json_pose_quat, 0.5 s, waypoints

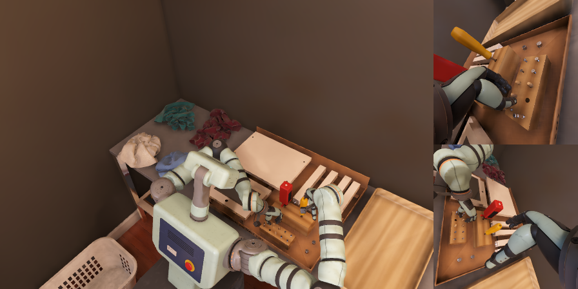R 401 -300 302, 0 0 -100, 71 71 -1, 81, tips 13 -10 103, 18 89 104, 3 90 105. L 392 -148 69, 0 0 -100, -82 58 0, 18, tips 13 -24 104, 17 -55 106, 3 -55 106. Base. Camera -332 -604 1373, 50 52 -69, 65 -75 -9
{"right": {"position": [0.401, -0.300, 0.302], "rotation": [0.002, -0.382, -0.924, 0.002], "gripper": 0.081, "thumb": [0.013, -0.010, 0.103], "index": [0.018, 0.089, 0.104], "middle": [0.003, 0.090, 0.105]}, "left": {"position": [0.392, -0.148, 0.069], "rotation": [0.001, -0.460, 0.888, 0.001], "gripper": 0.018, "thumb": [0.013, -0.024, 0.104], "index": [0.017, -0.055, 0.106], "middle": [0.003, -0.055, 0.106]}, "base": [0.000, 0.000, 0.000]}

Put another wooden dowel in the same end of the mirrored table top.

{"left": {"position": [0.392, -0.151, 0.056], "gripper": 0.019, "thumb": [0.012, -0.024, 0.105], "middle": [0.004, -0.055, 0.105]}}
